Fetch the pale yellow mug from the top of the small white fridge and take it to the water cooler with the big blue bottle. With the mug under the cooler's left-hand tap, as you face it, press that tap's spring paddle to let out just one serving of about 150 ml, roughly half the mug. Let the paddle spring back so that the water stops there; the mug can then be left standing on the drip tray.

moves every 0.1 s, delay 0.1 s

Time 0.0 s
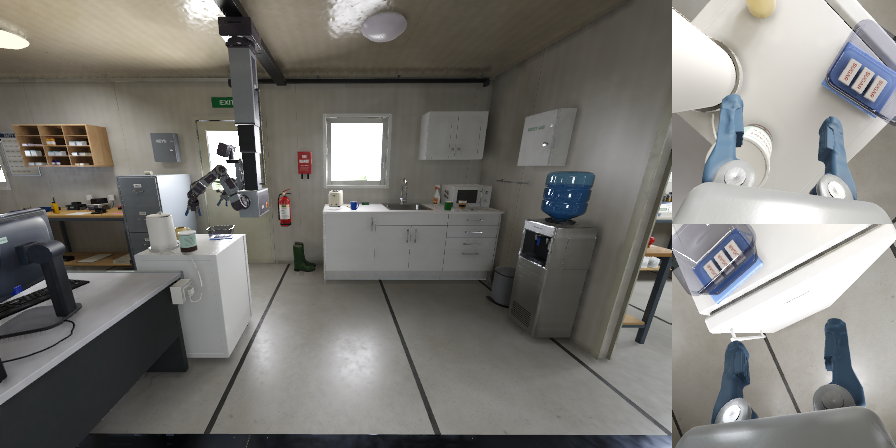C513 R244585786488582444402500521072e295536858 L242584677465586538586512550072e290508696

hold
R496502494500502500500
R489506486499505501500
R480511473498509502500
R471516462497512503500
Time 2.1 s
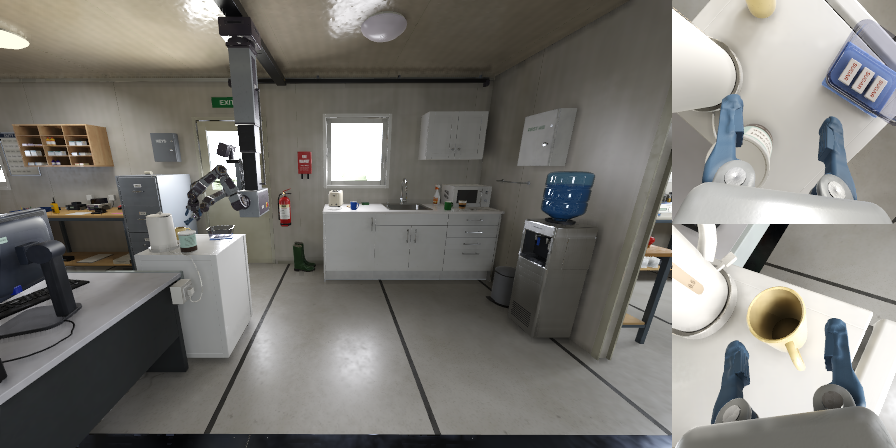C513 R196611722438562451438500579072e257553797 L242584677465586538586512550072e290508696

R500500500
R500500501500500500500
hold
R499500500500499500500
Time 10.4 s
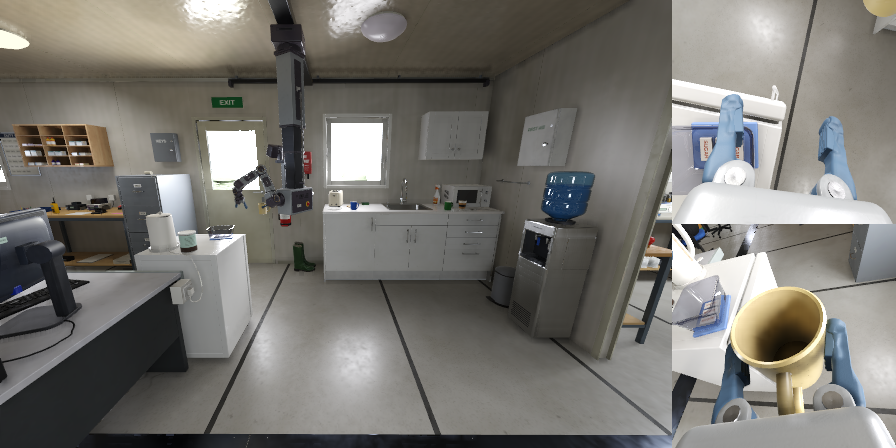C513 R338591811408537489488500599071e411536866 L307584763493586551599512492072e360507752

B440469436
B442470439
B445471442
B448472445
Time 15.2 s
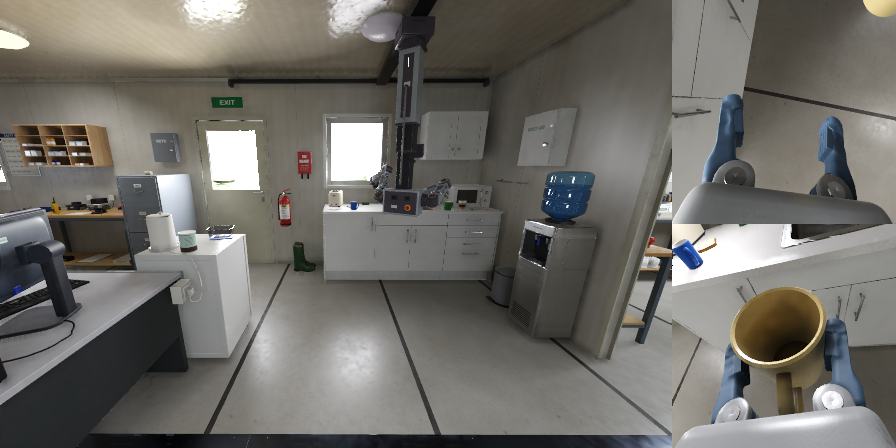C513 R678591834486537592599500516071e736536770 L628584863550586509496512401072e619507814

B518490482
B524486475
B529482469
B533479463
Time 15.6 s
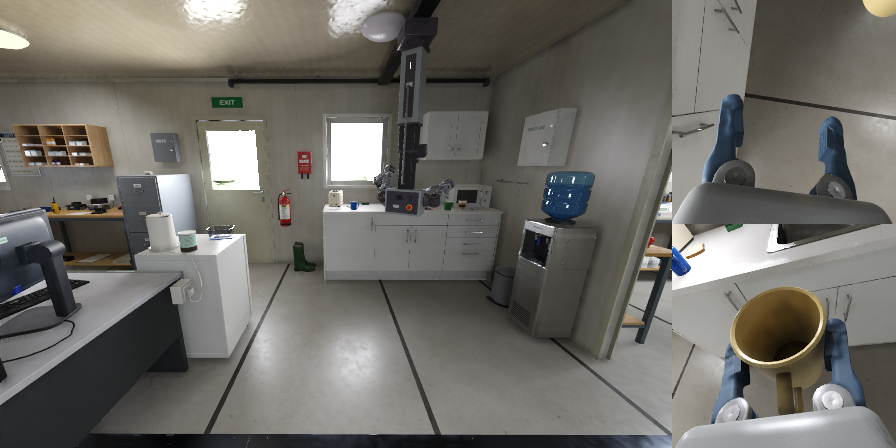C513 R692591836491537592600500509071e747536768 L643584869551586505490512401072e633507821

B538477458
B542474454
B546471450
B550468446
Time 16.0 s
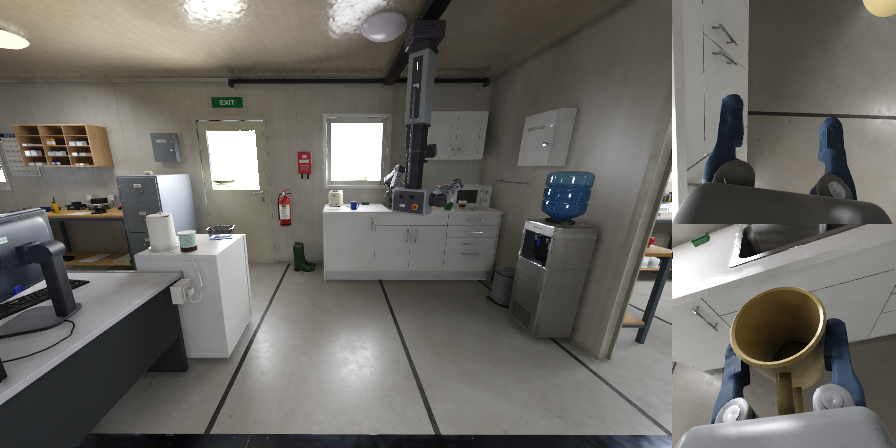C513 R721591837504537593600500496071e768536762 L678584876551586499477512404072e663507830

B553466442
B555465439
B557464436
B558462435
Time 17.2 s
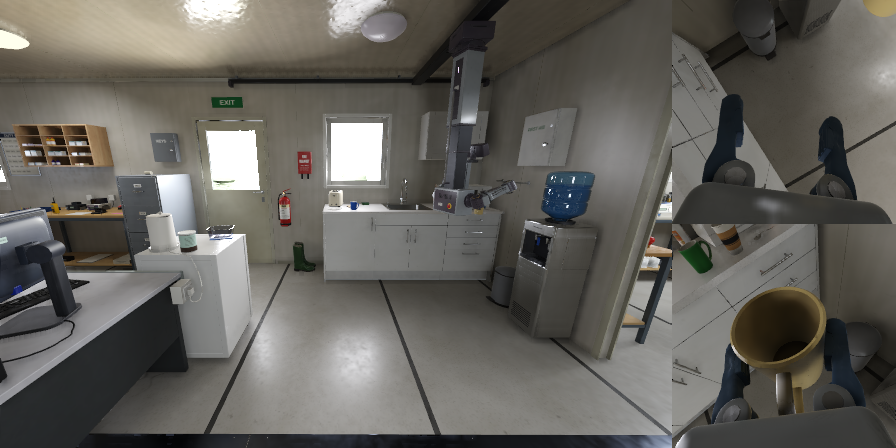C513 R843591796554537576581500442071e841536707 L828584852542586471427512432072e791507822

B548470447
B544473452
B540475456
B536478461
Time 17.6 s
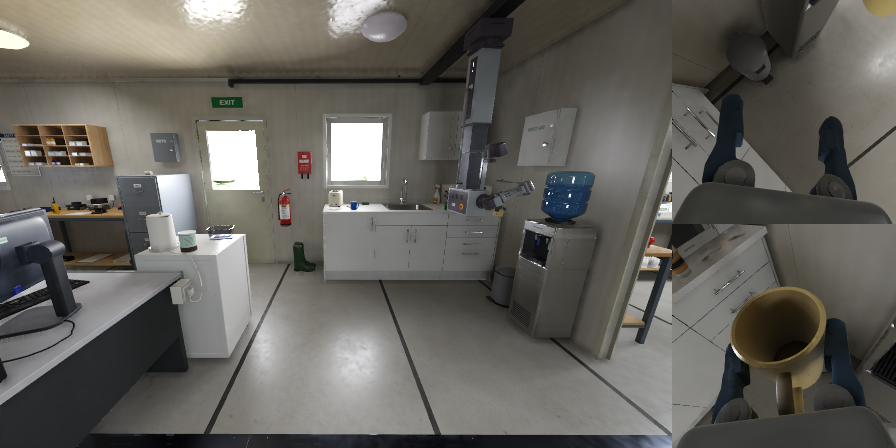C513 R870591773565537566571500430071e853536686 L864584831537586465418512445072e821507807

B531481466
B525485472
B520488478
B515491484
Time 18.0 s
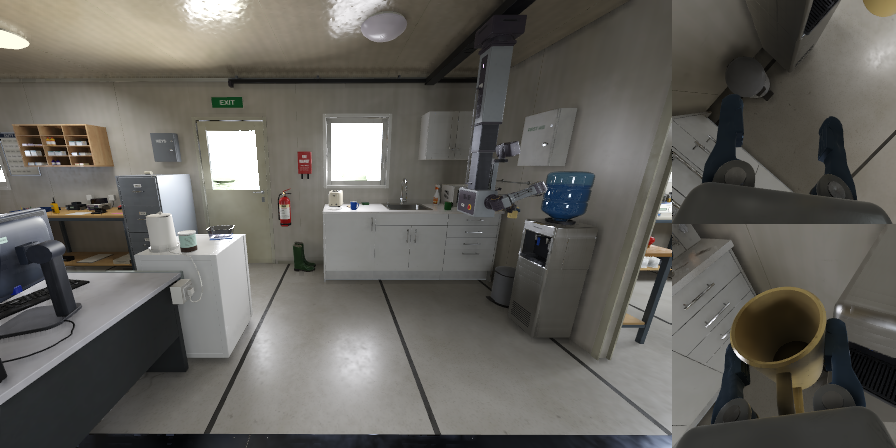C513 R885591756571537559564500423071e859536673 L885584815533586461413512453072e838507797

B509495491
hold
hold
hold
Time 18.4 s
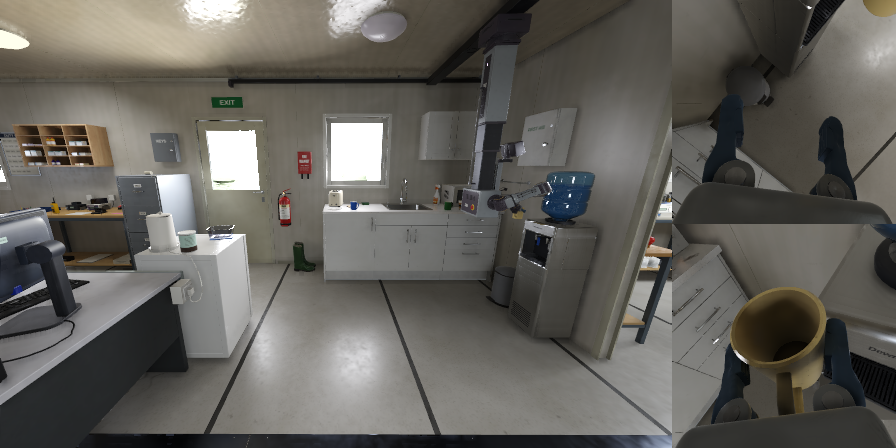C513 R888591753573537558562500422071e860536671 L889584811532586460412512455072e841507795

hold
R501500499
R500505499500502500500
R500512497500504500500
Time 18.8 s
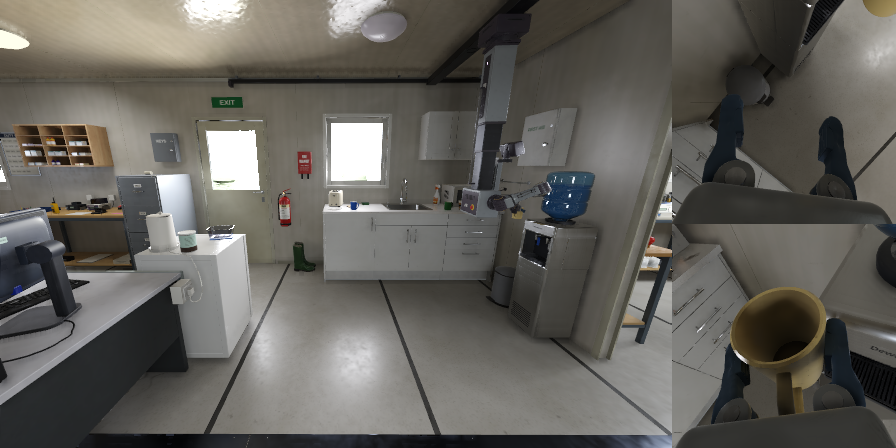C513 R888591752573537557562500421071e861537671 L889584811532586460412512455072e841507795

R501522495500506500500e511516514
R502532492500509500500e517536514
R503542489500512500500e521562513
R502549488500513500500e517583504
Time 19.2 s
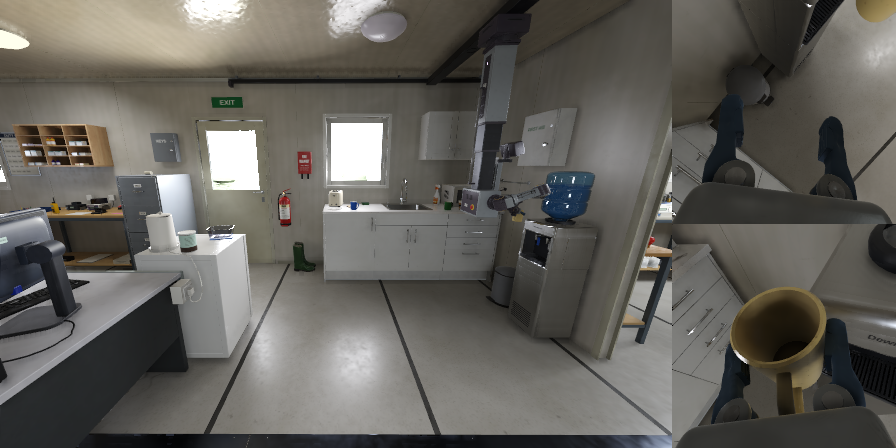C513 R889602750579537549553500415071e866548676 L889584811532586460412512455072e841507795

R502553487500515500500e509585500
R502555486500515500500e502563502
R502555485500516500500e499541508
R502555486500515500500e499528514
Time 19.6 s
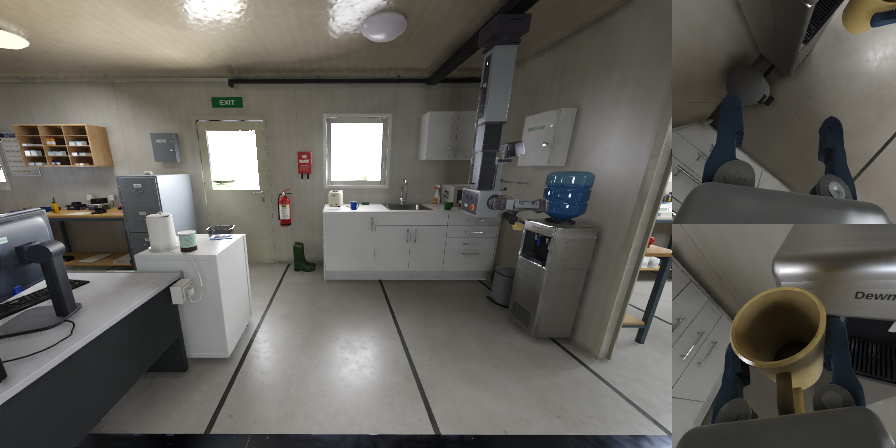C513 R890619746586537536539500408071e868572678 L889584811532586460412512455072e841507795

R502554485499515501500e498525515
R502554485499515501500e496526516
R501554485500515501500e494529517
R501554486500515500500e492532518
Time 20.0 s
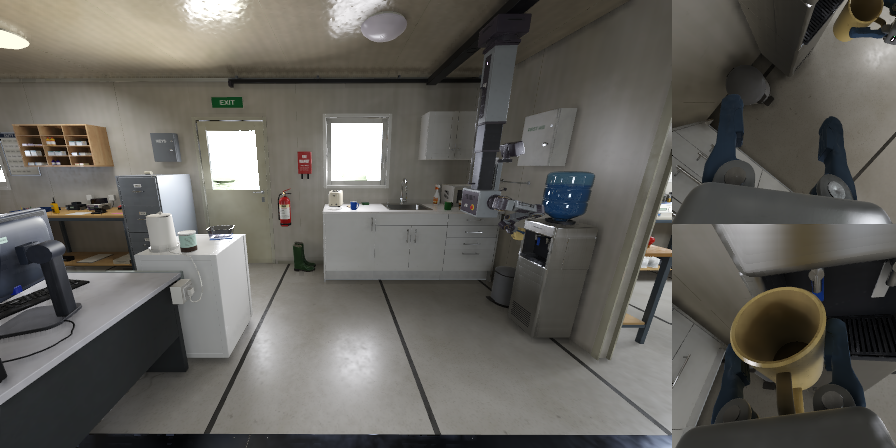C513 R891639741591537518520500402071e867582684 L889584811532586460412512455072e841507795

R503552487500515500500
R506548488500514501500
R516539491500509501500
R525528495
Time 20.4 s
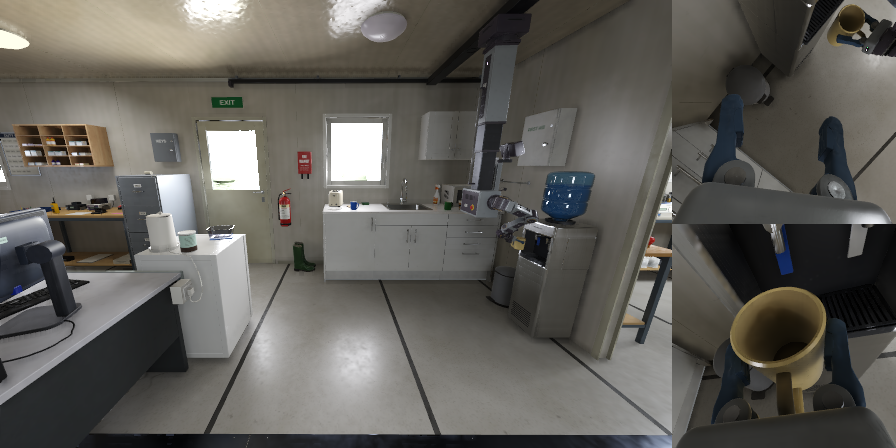C513 R893660736593537501501500400071e863593690 L889584811532586460412512455072e841507795

R532516498
R532508499e500498503
R528502499
R524500499
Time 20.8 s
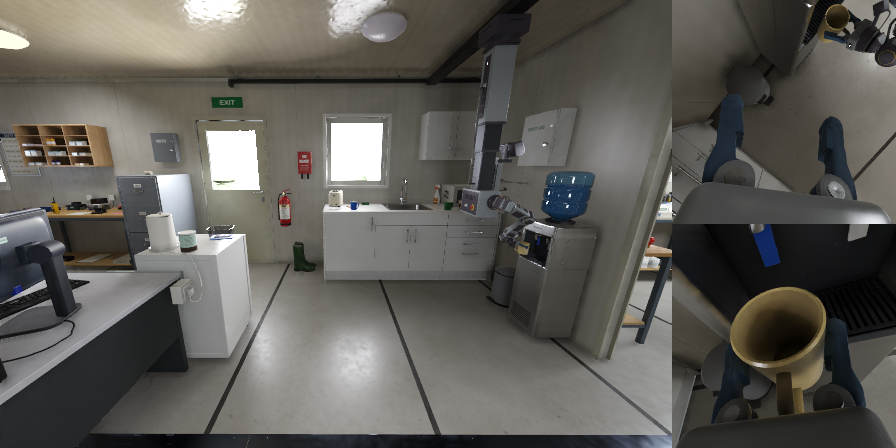C513 R903664735593537500499500400071e863593693 L889584811532586460412512455072e841507795

R518499500
R513499501500500500500
hold
hold
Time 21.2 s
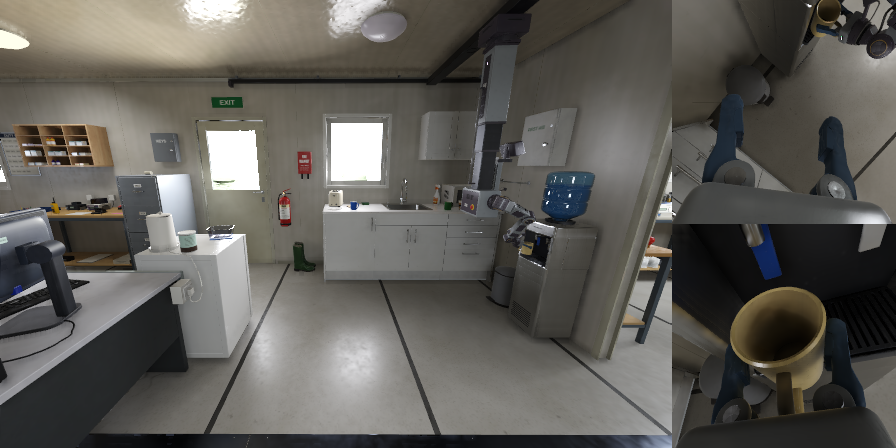C513 R910664735593537500500500400071e863592693 L889584811532586460412512455072e841507795

hold
R505500500
R509500500
R515501501
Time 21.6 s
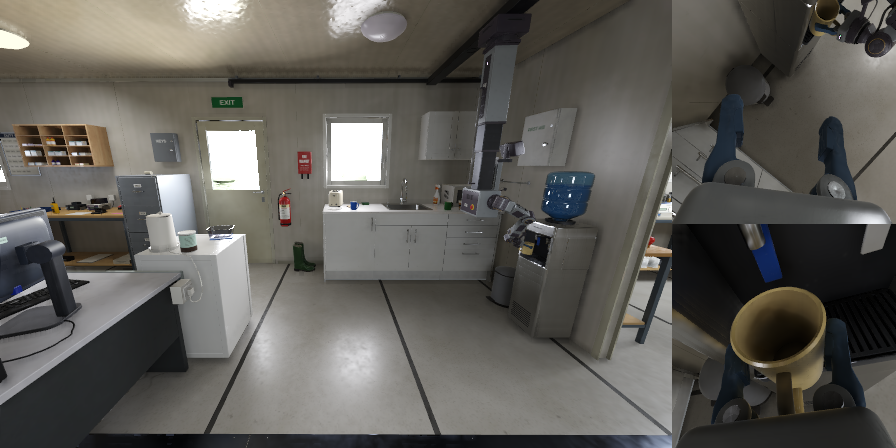C513 R912664735593537500500500400071e863592694 L889584811532586460412512455072e841507795

R519502501
R520502502
R520501502
R517500501
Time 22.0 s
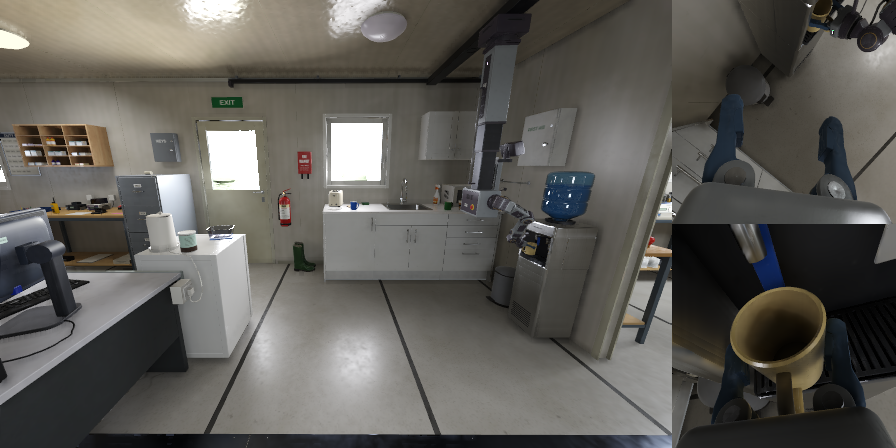C513 R918665736593537500500500400071e862593696 L889584811532586460412512455072e841507795

R514499500
R512499500
R512498500
R511498500
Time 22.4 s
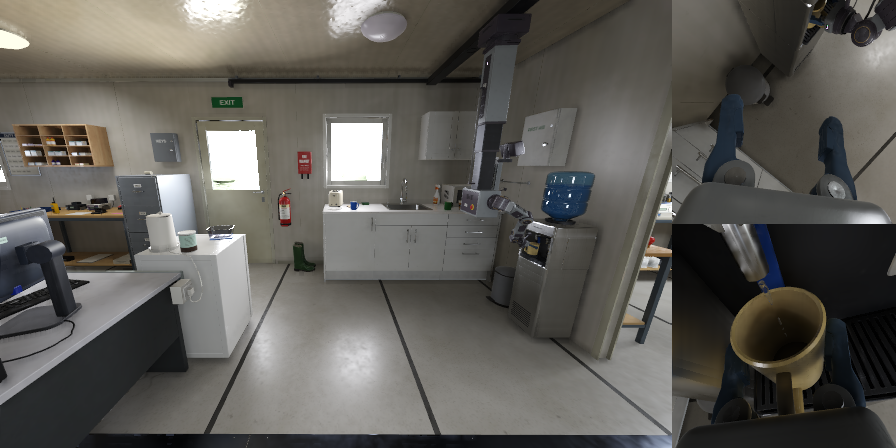C513 R923665736593538500500500400071e862594697 L889584811532586460412512455072e841507795

R508498500
R506498500
hold
hold
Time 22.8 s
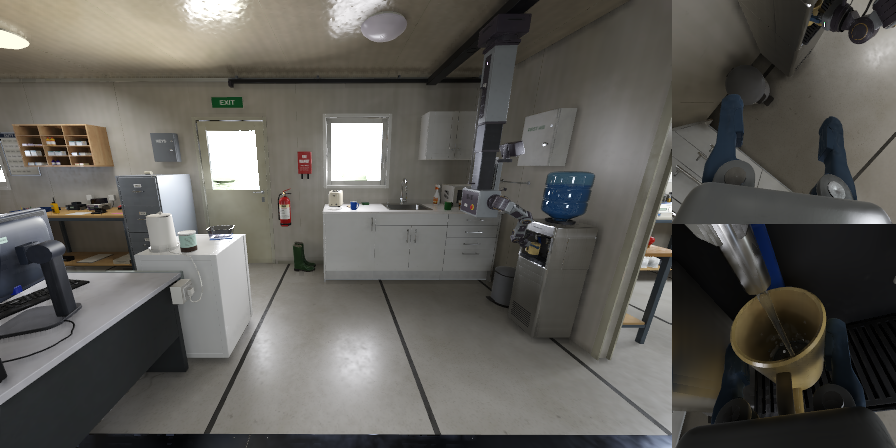C513 R925665736593538500500500400071e862594697 L889584811532586460412512455072e841507795

hold
R502499500
hold
hold
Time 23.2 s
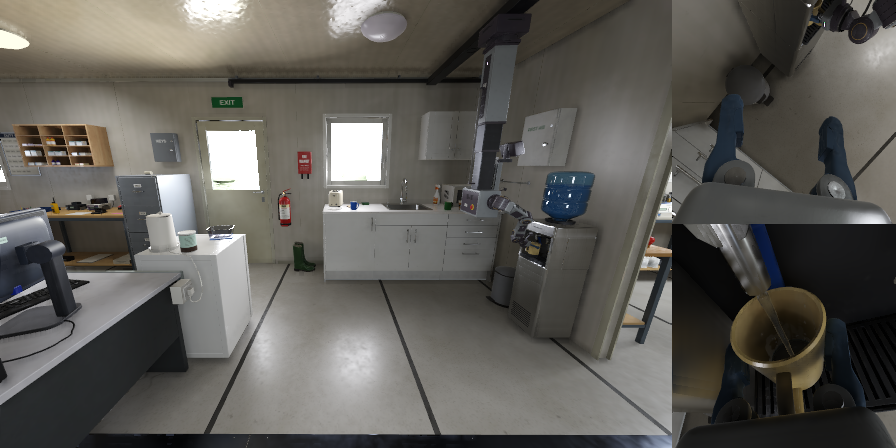C513 R925665736593537500500500400071e862594697 L889584811532586460412512455072e841507795

hold
hold
hold
hold
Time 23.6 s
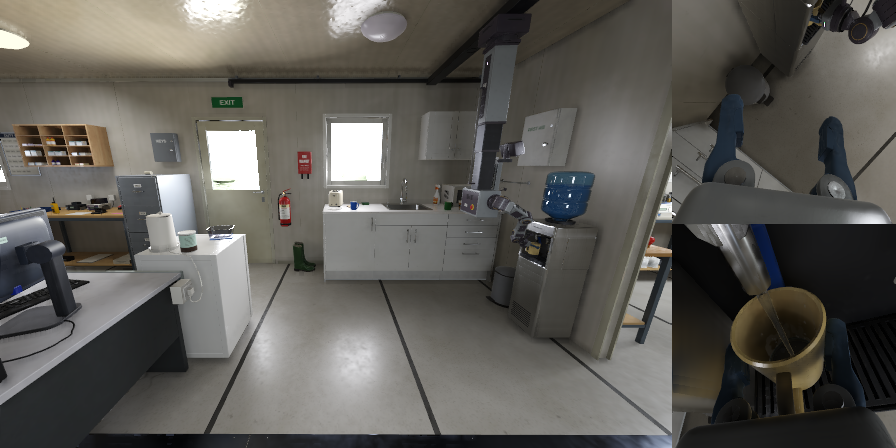C513 R925665736593537500500500400071e862594697 L889584811532586460412512455072e841507795

hold
hold
hold
hold
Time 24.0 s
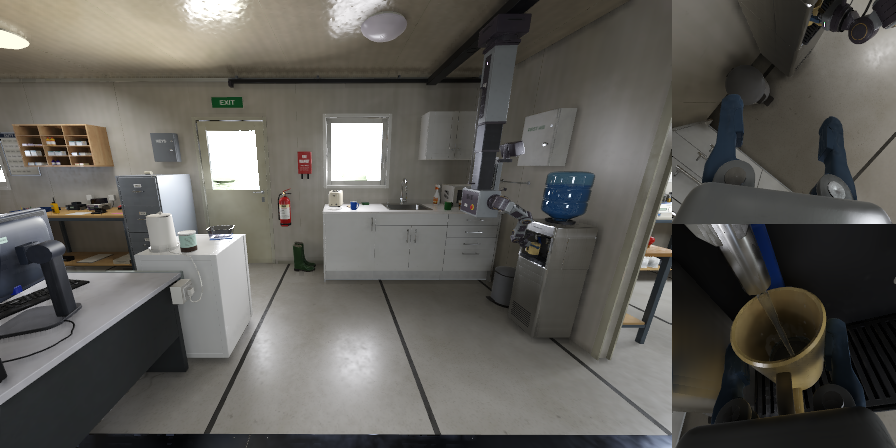C513 R925665736593537500500500400071e862594697 L889584811532586460412512455072e841507795

hold
hold
hold
hold
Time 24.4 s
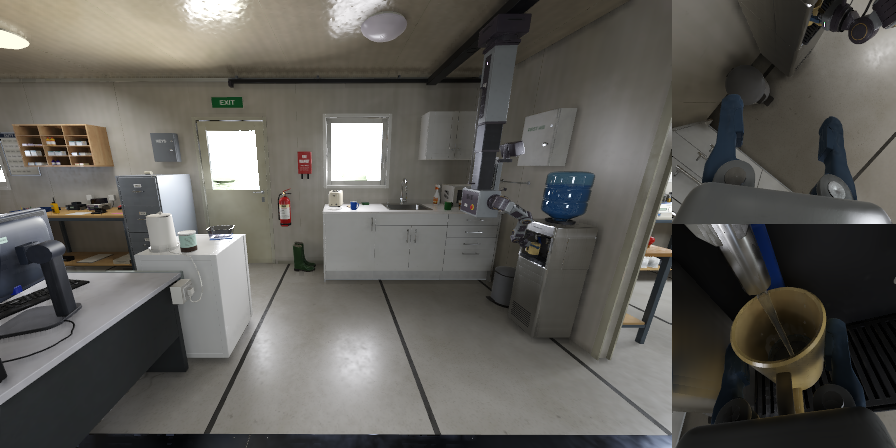C513 R925665736593537500500500400071e862594697 L889584811532586460412512455072e841507795

hold
hold
hold
hold
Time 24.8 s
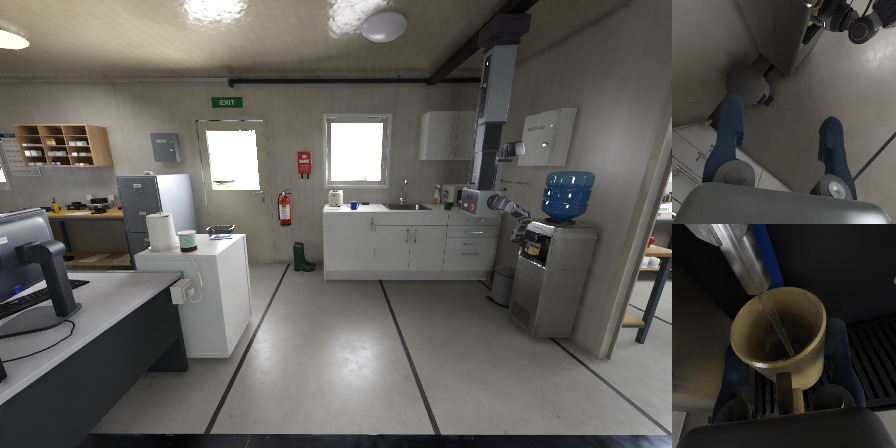C513 R925665736593537500500500400071e862594697 L889584811532586460412512455072e841507795

hold
hold
hold
hold
